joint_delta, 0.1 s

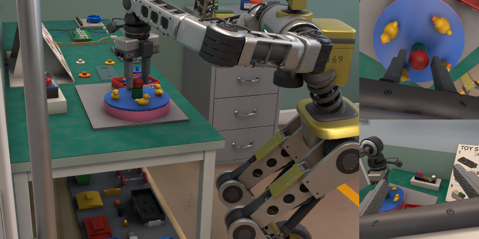R joints 58 41 -15 138 -122 72 19, 420 -109 300, 77 64 -7, 63 -74 22, 110. L joints 102 35 -87 86 -81 100 3, 487 163 87, 0 0 -100, -76 -65 0, 43. Torso joints 234. Base. Camera 458 1466 514, -6 -92 -38, -100 5 3

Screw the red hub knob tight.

R499500500501499499500500 L513500479500511488793500
